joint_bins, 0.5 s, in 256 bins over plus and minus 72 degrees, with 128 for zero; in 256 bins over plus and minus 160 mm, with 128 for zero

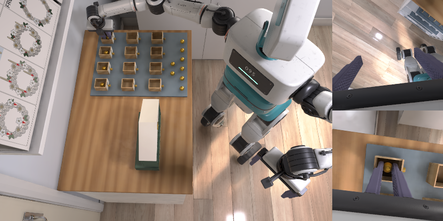R joints 81 69 -94 36 -95 83 -79, 374 -746 880, -15 -17 -97, -74 67 0, 21. L joints -16 130 39 103 131 -96 35, 377 315 1183, 0 0 -100, 0 -100 0, 128. Torso joints 379. Base. Camera 709 231 2126, -22 -32 -92, -77 64 -3

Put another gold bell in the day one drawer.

129 129 128 129 127 129 128 72 128 128 128 128 128 128 128 255 128 128 128 128
